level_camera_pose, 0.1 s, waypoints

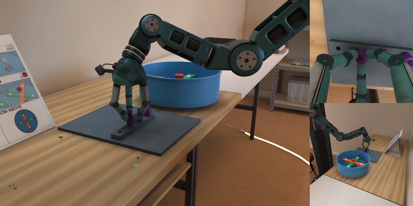R -67 311 843, 0 100 0, 79 0 62, 16, tips 0 -16 152, 15 9 152, -14 8 152. Base. Camera 370, 0 31 95, 100 -1 0
R483578461500600500579500562016t500500500i500500500m500500500 B500500500

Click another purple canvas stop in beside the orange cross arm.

R489565468489599502583508555002t500515492i480488488m521488486
